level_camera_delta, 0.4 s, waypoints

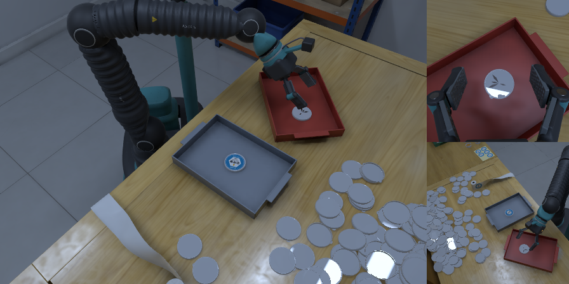R 225 593 609, 66 68 -31, -42 0 -91, 78. Camera 673, -3 79 61, 100 3 0

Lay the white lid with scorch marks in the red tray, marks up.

R500470500500501500518
